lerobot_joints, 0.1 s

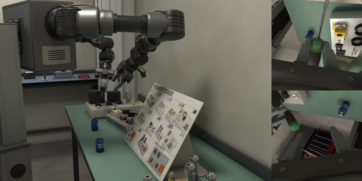R joints 90 36 -109 117 -34 13 8, 406 -60 238, -23 66 -72, -37 -74 -57, 57. L joints 85 26 -103 95 -65 23 38, 445 117 178, -39 -33 -86, 81 -56 -15, 25. Torso joints 895. Base. Camera -441 -1248 490, 63 76 -19, 77 -64 -1
{"right_j1.pos": 89.7, "right_j2.pos": 36.3, "right_j3.pos": -108.8, "right_j4.pos": 117.1, "right_j5.pos": -34.4, "right_j6.pos": 13.3, "right_j7.pos": 8.2, "right_grip.pos": 52, "left_j1.pos": 85.5, "left_j2.pos": 26.3, "left_j3.pos": -103.1, "left_j4.pos": 95.2, "left_j5.pos": -64.9, "left_j6.pos": 23.3, "left_j7.pos": 37.7, "left_grip.pos": 23, "t1.pos": 895.1, "forward.pos": 0.0, "left.pos": 0.0, "turn_left.pos": 0.0}

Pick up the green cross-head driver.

{"right_j1.pos": 89.7, "right_j2.pos": 36.3, "right_j3.pos": -108.8, "right_j4.pos": 117.2, "right_j5.pos": -34.4, "right_j6.pos": 13.2, "right_j7.pos": 8.2, "right_grip.pos": 52, "left_j1.pos": 75.2, "left_j2.pos": 31.0, "left_j3.pos": -94.1, "left_j4.pos": 102.8, "left_j5.pos": -56.5, "left_j6.pos": 16.6, "left_j7.pos": 60.8, "left_grip.pos": 0, "t1.pos": 895.2, "forward.pos": -0.1, "left.pos": 0.0, "turn_left.pos": 0.0}
